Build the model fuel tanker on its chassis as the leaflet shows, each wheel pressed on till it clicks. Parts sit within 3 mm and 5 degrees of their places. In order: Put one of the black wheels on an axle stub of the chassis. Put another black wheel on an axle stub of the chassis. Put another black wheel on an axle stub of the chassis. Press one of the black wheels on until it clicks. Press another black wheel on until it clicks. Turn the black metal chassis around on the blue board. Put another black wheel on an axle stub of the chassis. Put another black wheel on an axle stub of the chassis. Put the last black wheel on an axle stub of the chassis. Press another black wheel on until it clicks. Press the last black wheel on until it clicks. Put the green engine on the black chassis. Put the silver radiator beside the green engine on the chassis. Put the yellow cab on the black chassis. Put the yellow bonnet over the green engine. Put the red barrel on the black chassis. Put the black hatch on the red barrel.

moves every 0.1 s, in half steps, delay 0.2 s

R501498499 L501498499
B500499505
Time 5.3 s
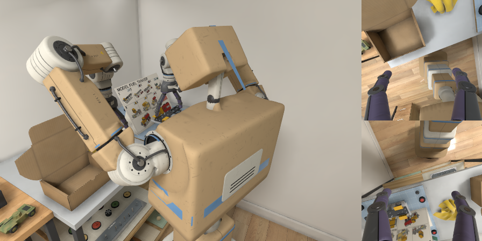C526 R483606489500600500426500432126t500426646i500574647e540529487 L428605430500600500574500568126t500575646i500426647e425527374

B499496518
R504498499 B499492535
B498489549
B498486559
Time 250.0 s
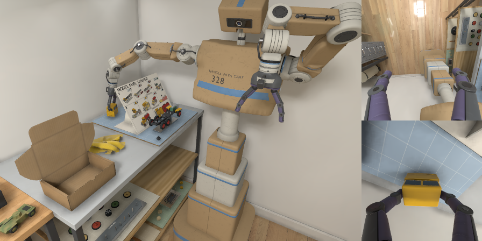C526 R379651591484599501494500400068t500457646i500541646e440553586 L565576420500600500413500549126t500575646i500426647e618504429

R504396500
R507386501
R507382501
R506384499
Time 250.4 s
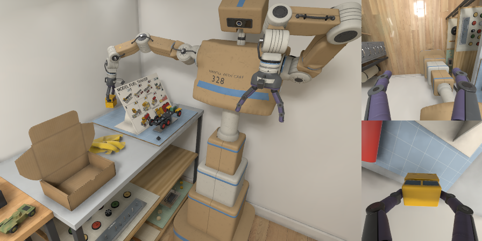C526 R379632591484599501494501400068t500457646i500541646e443542589 L565576420500600500413500549126t500575646i500426647e618504429

R506384499
R507380501
R507380501
R504390500
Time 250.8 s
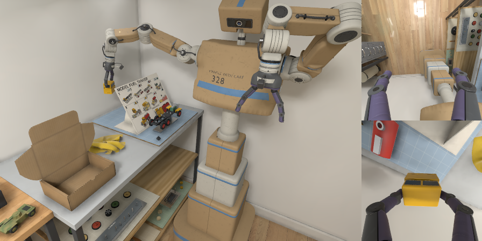C526 R379607591484599501494501400068t500457646i500541646e445529587 L565576420500600500413500549126t500575646i500426647e618504429

R504404500
R504422500
R504444500
R504468500
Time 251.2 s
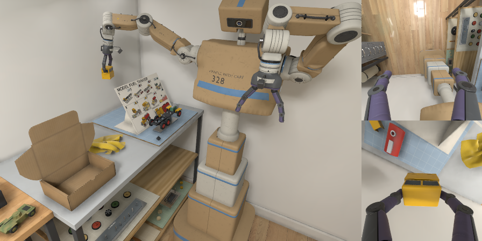C526 R379583591484599501494500400068t500457646i500541646e446517577 L565576420500600500413500549126t500575646i500426647e618504429

hold
hold
hold
R505496502 B500503498
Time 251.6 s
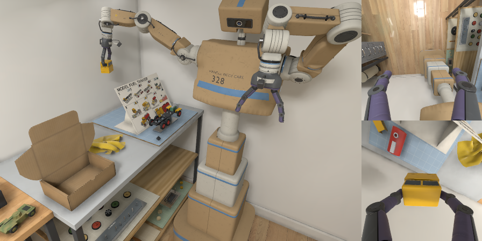C526 R379576591484599501495500400068t500457646i500541646e445515572 L565576420500600500413500549126t500575646i500426647e618504429

B501511491
B503524482
B505536474
B506546467
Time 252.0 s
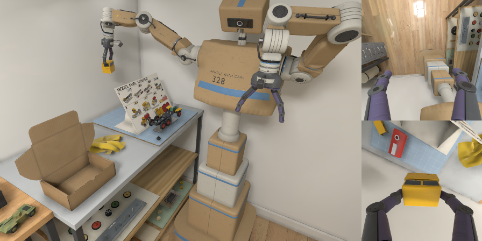C526 R381576592485599501493500400068t500457646i500541646e448515572 L565575419501600500413500550126t500575646i500426647e619504427

B507553462
B509560456
B509563454
B508561456
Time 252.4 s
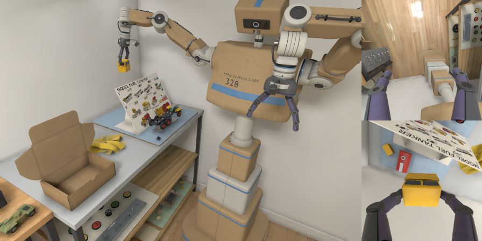C526 R409575598484599503482500402068t500457646i500541646e468514572 L572576405500600500420500559126t500575646i500426647e626504411

R502502503 B508560456
B508553461
B506546467
B504536475
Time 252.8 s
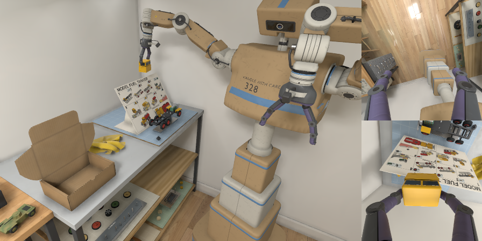C526 R441575602485599505469500405068t500457646i500541646e496515568 L577576389500600500428500570126t500575646i500426647e630504388

B503523483
B501509493
hold
hold
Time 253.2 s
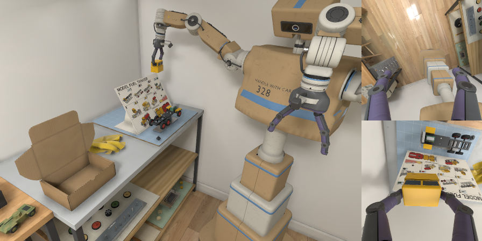C526 R458575602485599506463500407068t500457646i500541646e513515564 L579576380500600501433500574126t500575646i500426647e631504373

hold
hold
hold
hold
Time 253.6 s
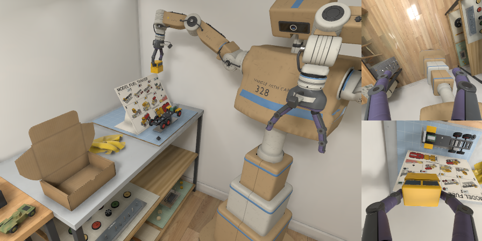C526 R457576603486599506463500407068t500457646i500541646e513515564 L578575382501600500433500574126t500575646i500426647e632504373

hold
hold
hold
R512510490500488500500
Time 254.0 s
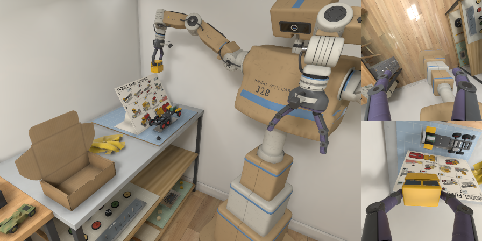C526 R457576603485599506463500407068t500457646i500541646e513515564 L578576381501600500433500574126t500575646i500426647e632504373

R520526475500472497500e536486529
R529542464500458497500e545488542
R533556456500448497500e550500549
R535566448498440496500
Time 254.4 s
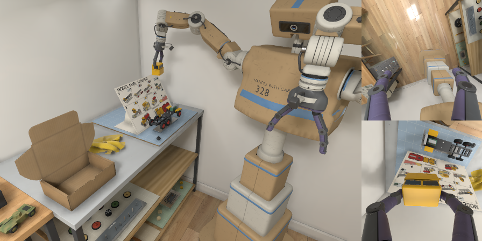C526 R459580599486599504477501403068t500457646i500541646e517513567 L578576381501600500433500574126t500575646i500426647e632504373

R539572444498432496500
R541572442499430499500
R542574441497430500500
R542574441496432502500
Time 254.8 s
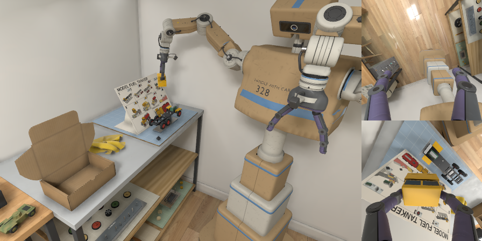C526 R465594590488599498517501402068t500457646i500541646e528515578 L578576381501600500433500574126t500575646i500426647e632504373

R541574442496432502500
R536568446497436503500
R532560454496442504500
R527546462496454504500
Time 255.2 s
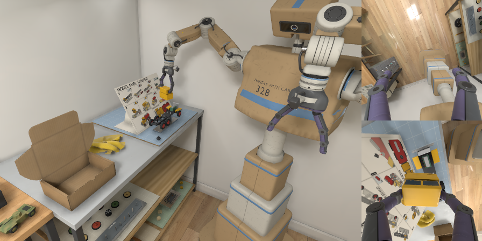C526 R474613575490599490569499428068t500457646i500541646e533520584 L578576381501600500433500574126t500575646i500426647e632504373

R520532472497468503500
R514516485499484501500
hold
hold
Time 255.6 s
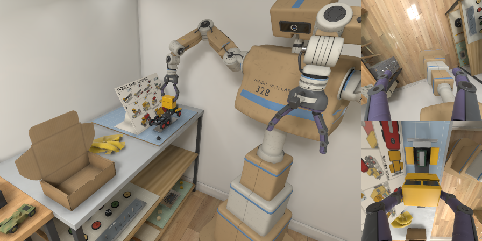C526 R479623567492599485588500453068t500457646i500541646e532523585 L578576381501600500433500574126t500575646i500426647e632504373

hold
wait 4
R503504500
R503514503
R503522503
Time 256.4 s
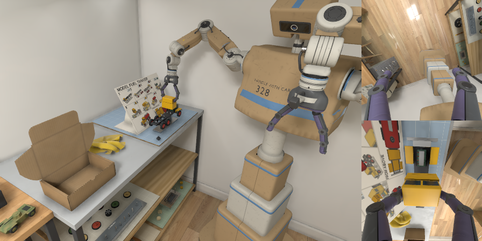C526 R479623567492598485588500453068t500457646i500541646e532524586 L578576381501600500433500574126t500575646i500426647e632504373

R501526501
R501522501
R501516501
hold
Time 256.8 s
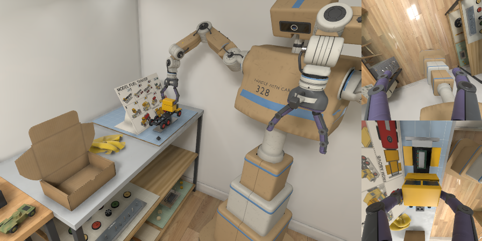C526 R479629568492598485588500453068t500457646i500541646e531526586 L578576381501600500433500574126t500575646i500426647e632504373

hold
hold
hold
hold
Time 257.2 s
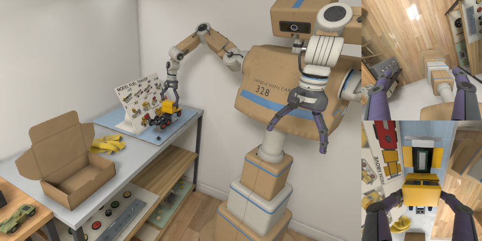C526 R479631568492598485588500453068t500457646i500541646e530528586 L578576381501600500433500574126t500575646i500426647e632504373

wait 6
R503498500501500501500
R503500500
R503504500500502503500
R503506500
R504506498
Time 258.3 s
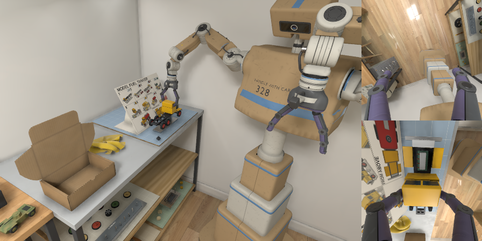C526 R479631568491599485588501453068t500457646i500541646e530528586 L578576381501600500433500574126t500575646i500426647e632504373

R503506500
R503506500
R503506500
hold
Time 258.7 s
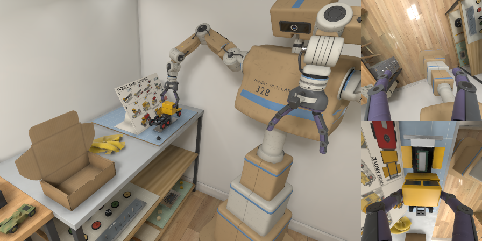C526 R479633568490598485588502452068t500457646i500541646e529529586 L578576381500600500433500574126t500575646i500426647e632504373

hold
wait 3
Rt500509499i500486499
Rt500501500i500500501
Rt500498500i500502500
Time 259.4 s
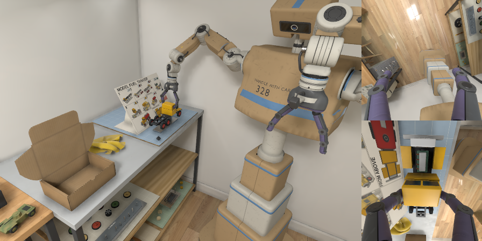C526 R479634568490598485588501452068t500457646i500541646e529529586 L578576381501600500433500574126t500575646i500426647e632504373

Rt500496500i500504500
Rt500493500i500507500
Ri500507500
Rt500497500i500504500
hold
Rt500501500
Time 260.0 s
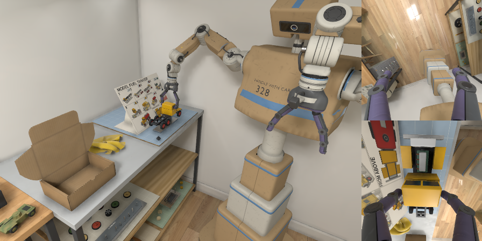C526 R479635568490598485588502452083t500449646i500549647e529529586 L578576381501600500433500574126t500575646i500426647e632504373

hold
R503492500
R504486501
R504472501
R504454498
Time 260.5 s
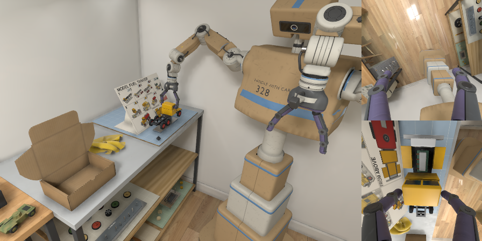C526 R479634568490598485588502452083t500450646i500550647e529529586 L578576381501600500433500574126t500575646i500426647e632504373

R504446498
R504452498
R503466500
hold
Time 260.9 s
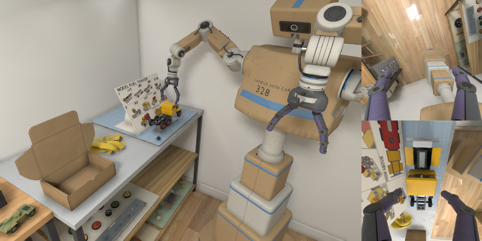C526 R479625568490598486588502452083t500450646i500550647e532525586 L578576381501600500433500574126t500575646i500426647e632504373

hold
hold
hold
R501478501501500499500t500512500i500489500
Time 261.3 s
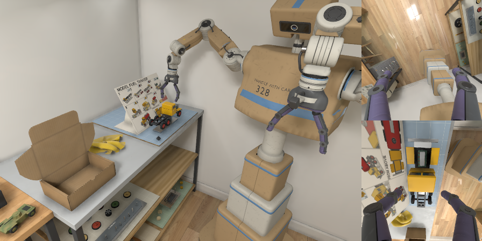C526 R479622568490598485588502452083t500450646i500550647e533523586 L578576381501600500433500574126t500575646i500426647e632504373

R500458506504500498500
R497440509506500497500i500489500
R496426510506500497500i500495500
R496416513507500496500t500499500i500499500
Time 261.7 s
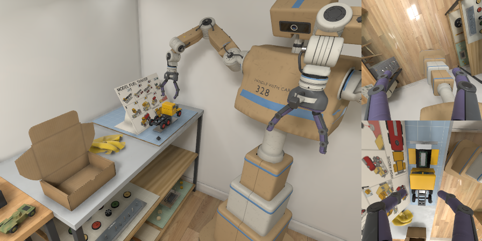C526 R479617569491599487588502452064t500460646i500541647e534520585 L578576381501600500433500574126t500575646i500426647e632504373

R495410514505500494500t500505500i500492499
R493412513505500494500t500503500i500497500
R495420511507500496500t500507499i500490498
R499438507506498497500t500499500i500501500
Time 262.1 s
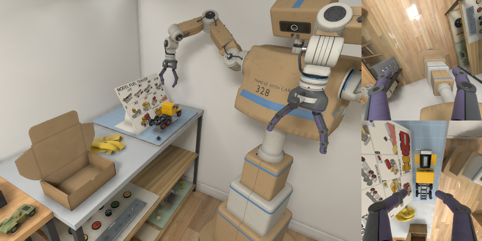C526 R477598572494600492588501452055t500463646i500535646e535511580 L578576381501600500433500574126t500575646i500426647e632504373

R499452504503498497500t500499500
R500474503
hold
hold
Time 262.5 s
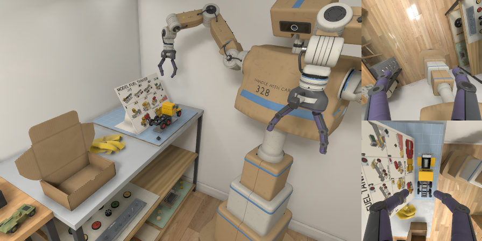C526 R476586573497600495588501453053t500464646i500534646e534504573 L578576381501600500433500574126t500575646i500426647e632504373

Ri500501500
hold
B500494501
B499484504
B499474506
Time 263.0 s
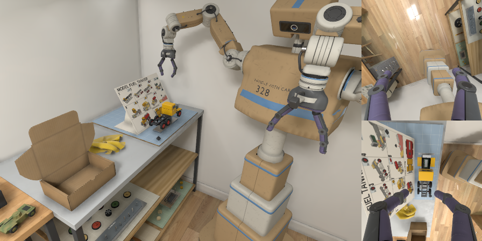C526 R476586573497600495588500453054t500464646i500535646e534504572 L578576381501600500433500574126t500575646i500426647e632504373

R497502509 B499465508
B499456510
B499451511
B498446512
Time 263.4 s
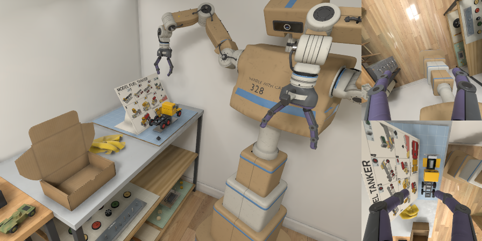C526 R468586579497600495589501454054t500464646i500535646e525504579 L574576388500600501432500573126t500575646i500426647e626503382

B498446513
B499447512
B499451511
B498456510
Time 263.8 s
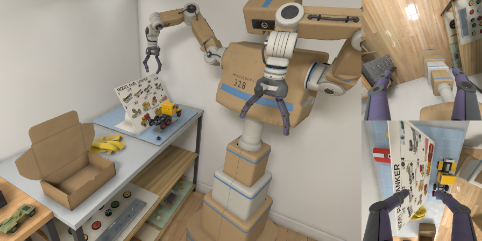C526 R448586591497600495591500458054t500464646i500535646e507504593 L561576405501600500429500571126t500575646i500426647e615503399

B498465508
B499475506
B500486503
hold
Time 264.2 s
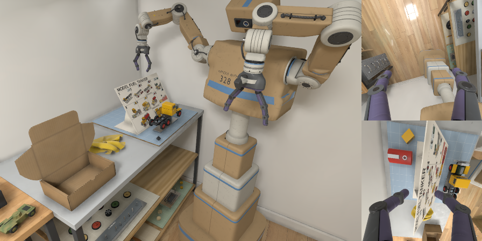C526 R434587600498600495592500460054t500464646i500535646e492503604 L552576417501600500427500569126t500575646i500426647e606504413

hold
hold
hold
hold
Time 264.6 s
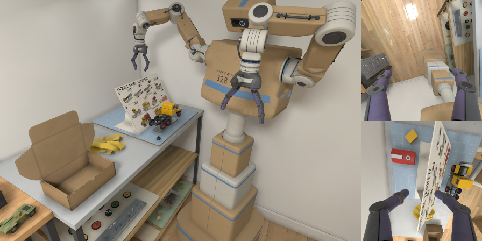C526 R430586602497600495592501461054t500464646i500535646e489503606 L550576419500600500427500568126t500575646i500426647e604504416

hold
hold
hold
hold
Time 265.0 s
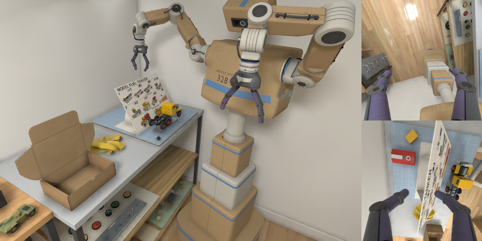C526 R430586602498600495592500461054t500464646i500535646e488504606 L549576420501600500427500568126t500575646i500426647e603503416

hold
R501504516501484501500
R498514531501464501500
R493530546501446501500
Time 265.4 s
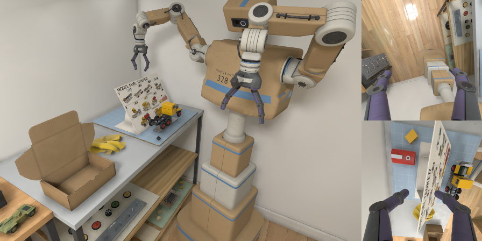C526 R430586602497600495592500461054t500464646i500535646e488504606 L549576420500600500427500568126t500575646i500426647e603504416

R488548559503432503500
R488568567504424504500
R490582570504416504500
R503590567505412503500
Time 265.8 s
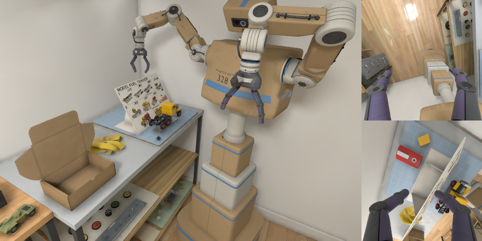C526 R428593611498600495600501498054t500464646i500535646e485506606 L549576420500600500427500568126t500575646i500426647e603504416

R515594562505408503500
R525592558504406504500
R527586557504408504500
R525586558503408503500
